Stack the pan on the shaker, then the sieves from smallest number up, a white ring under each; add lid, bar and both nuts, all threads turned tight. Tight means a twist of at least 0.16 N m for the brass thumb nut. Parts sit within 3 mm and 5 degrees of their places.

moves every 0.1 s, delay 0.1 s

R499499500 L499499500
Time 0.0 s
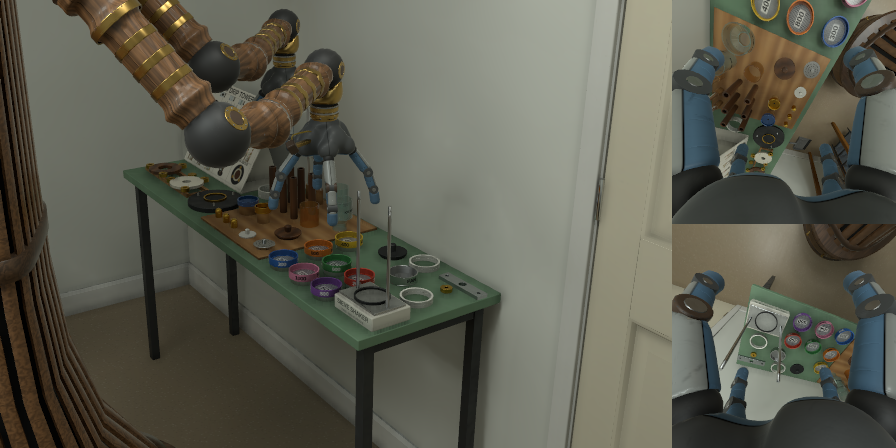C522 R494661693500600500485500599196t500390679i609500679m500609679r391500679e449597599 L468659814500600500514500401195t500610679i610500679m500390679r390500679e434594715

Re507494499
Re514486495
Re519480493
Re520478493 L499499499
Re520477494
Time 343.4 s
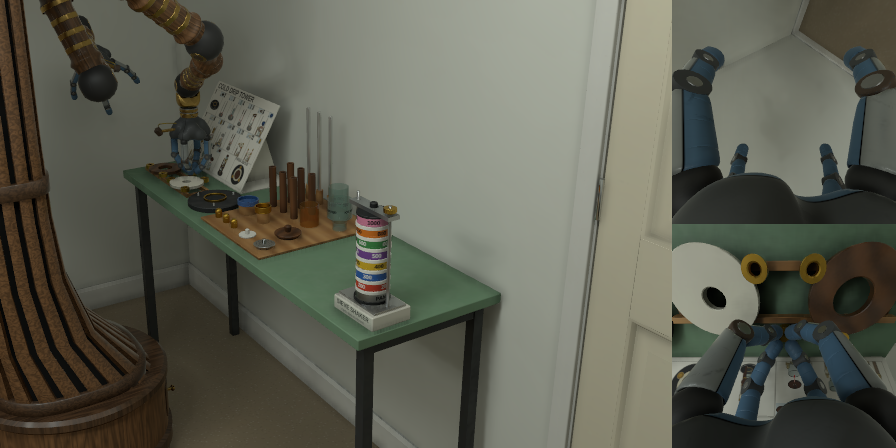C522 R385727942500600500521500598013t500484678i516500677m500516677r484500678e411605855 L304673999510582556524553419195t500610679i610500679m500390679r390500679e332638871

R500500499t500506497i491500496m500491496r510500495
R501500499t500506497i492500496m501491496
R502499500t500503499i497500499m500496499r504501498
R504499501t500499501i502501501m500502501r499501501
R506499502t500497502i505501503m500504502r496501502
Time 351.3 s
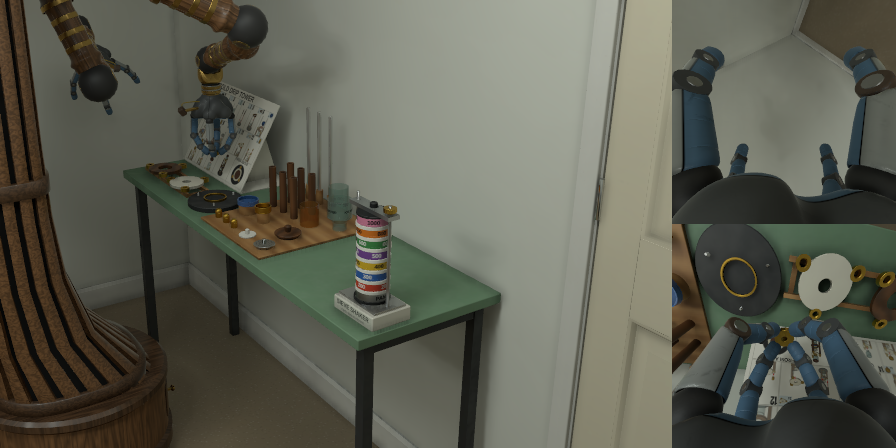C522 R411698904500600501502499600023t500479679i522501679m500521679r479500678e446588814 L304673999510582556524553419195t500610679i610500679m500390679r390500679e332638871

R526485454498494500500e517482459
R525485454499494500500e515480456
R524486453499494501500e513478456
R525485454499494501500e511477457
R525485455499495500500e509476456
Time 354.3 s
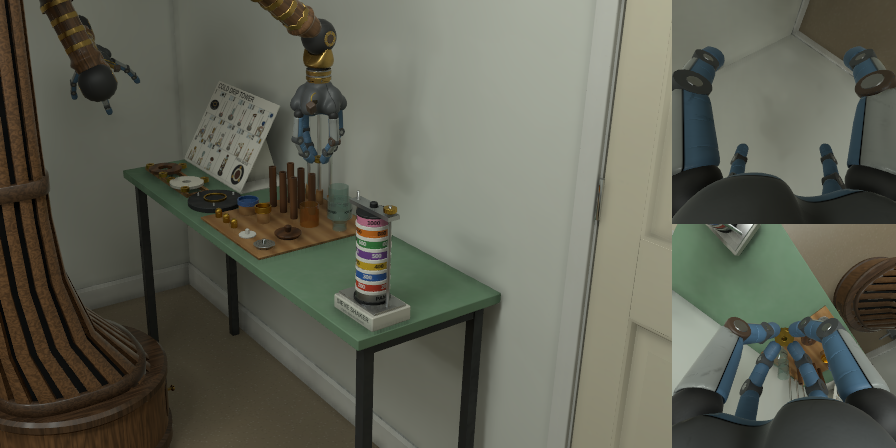C522 R493655752499600501439499579023t500479679i522501679m500521679r479500679e421524706 L304673999510582556524553419195t500610679i610500679m500390679r390500679e332638871

R524488455499494499500t498511494i485500492e493506493
R523488455499494499500t498511494e496508495
R523489456499494500500t498511495e498510497
R523490457499495499500t498511495e500512498
R520493462500495499500t498511495e503514500
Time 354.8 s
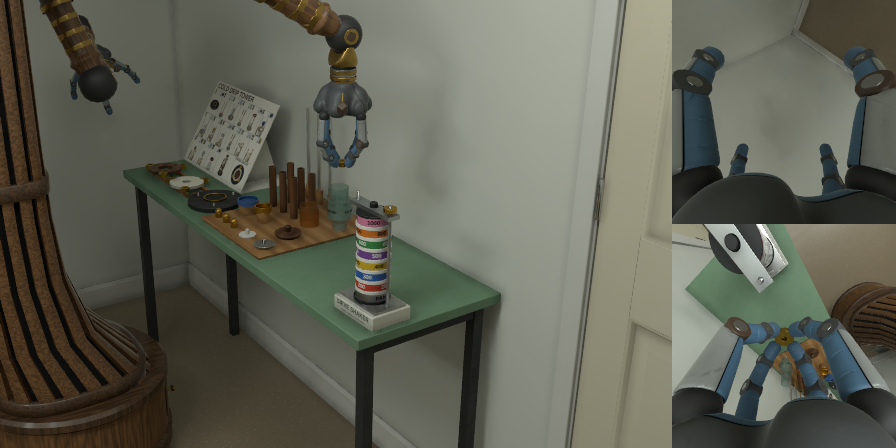C522 R507649727500600500430500572023t500478679i522501679m500521679r479500678e418528703 L304673999510582556524553419195t500610679i610500679m500390679r390500679e332638871

R516496468500496499500t498511494e505513502
R513500475499497499500t498511494e505513503
R509506481499497499500t498511494e507515504
R505508488t498511494e506513504
Rt498511494e504505503
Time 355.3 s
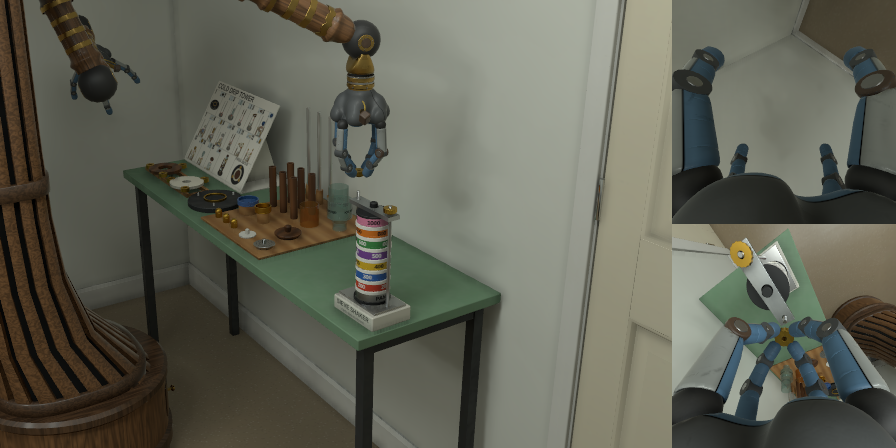C522 R514651714500600501426499567023t500479679i522501679m500521679r479500678e420535704 L304673999510582556524553419195t500610679i610500679m500390679r390500679e332638872

Rt498511494
Rt498511494
Rt498511494
Rt498511494
Rt498511494
Rt498511494
Rt498511494
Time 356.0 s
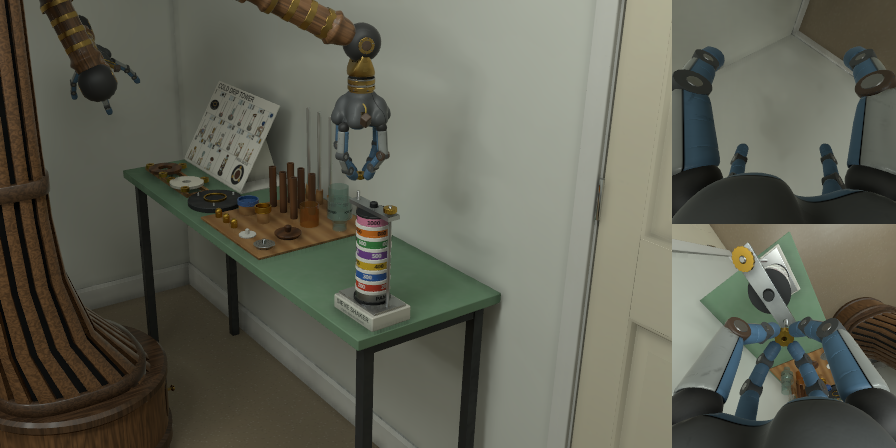C522 R514651714500600500426500567023t500479679i522501679m500521679r479500678e420534704 L304673999510582556524553419195t500610679i610500679m500390679r390500679e332638871

Rt498511494
Rt498511494
Rt498511494
Rt498511494
R497498501t498511494
Rt498511494
R498498501t498511494m501482490
Rt498511494
Rt498511494
R498499500t498511494
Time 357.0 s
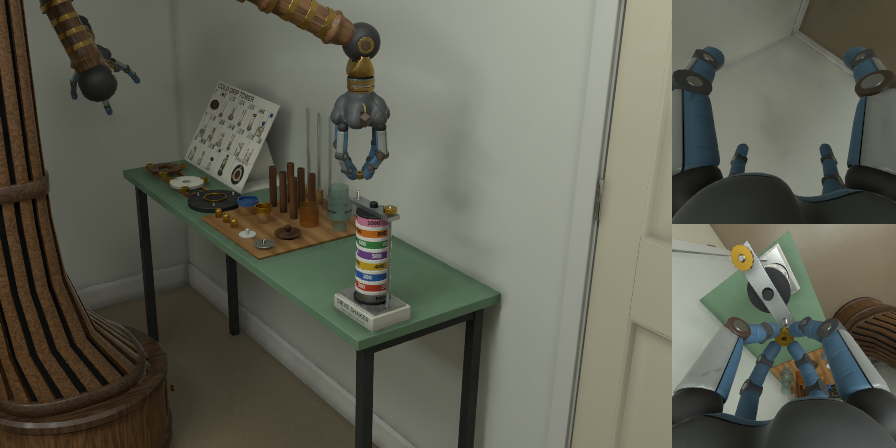C522 R513651714500600500426500567023t500479679i522501679m500521679r479500678e420534704 L304673999510582556524553419195t500610679i610500679m500390679r390500679e332638871

R498502500t498511494
R497506500t498511494
R497508500t498511494
R498509500t498510494
R498508501t498510494
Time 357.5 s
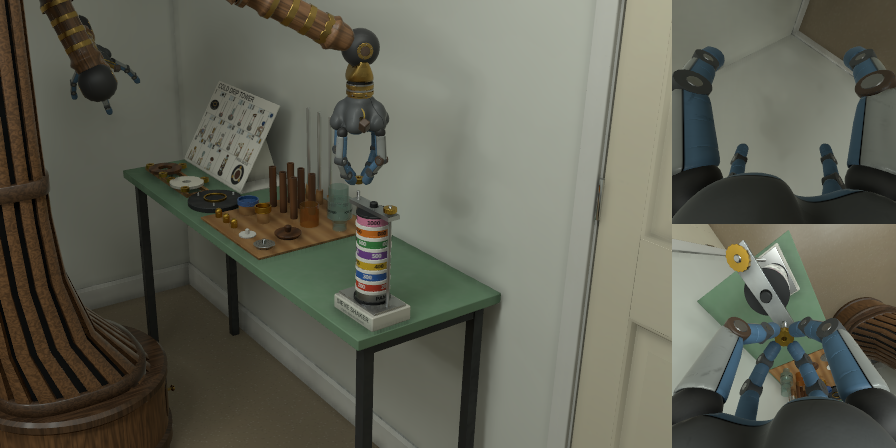C522 R513655714500600500426500567023t500478678i522501679m500521679r479500678e420537704 L304673999510582556524553419195t500610679i610500679m500390679r390500679e332638871

R498507501t498511495
R498505501t498511495
R498504501t498511495r511501494
R499503500t498511494
R499502500t498511494
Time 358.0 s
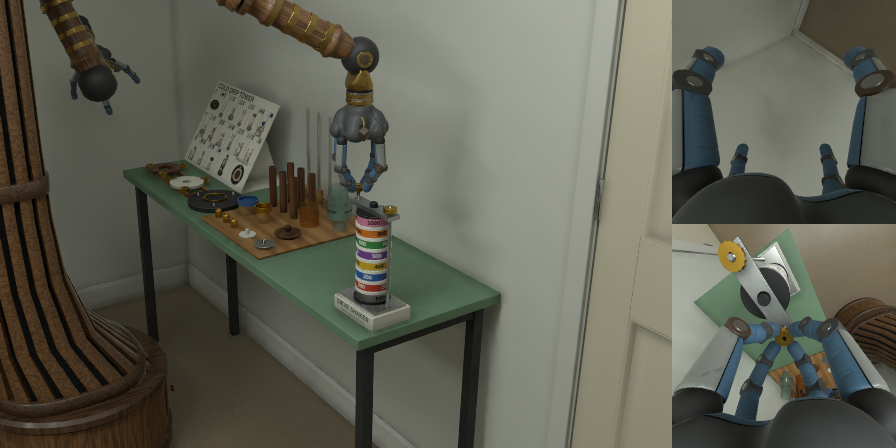C522 R513659714500600500426500567023t500478679i522501679m500521679r479500678e420540704 L304673999510582556524553419195t500610679i610500679m500390679r390500679e332638871

Rt498511495
Rt498511495
Rt498511495
Rt498511494
Rt498511494
